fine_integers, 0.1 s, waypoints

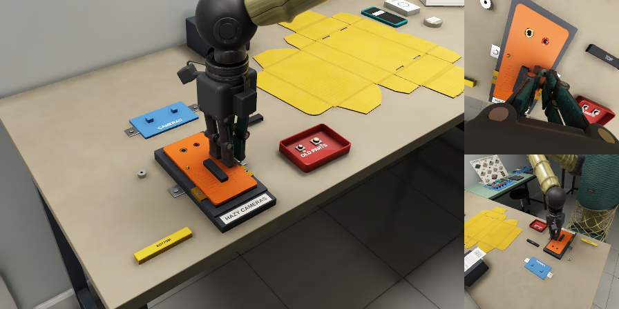R 730 45 48, 0 -1 -100, 27 -96 0, 13. Base. Camera 205 328 536, 67 -37 -64, -48 -88 1
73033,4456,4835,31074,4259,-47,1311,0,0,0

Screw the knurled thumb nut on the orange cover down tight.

73052,4483,4911,30988,4891,-30,888,-17,3,5
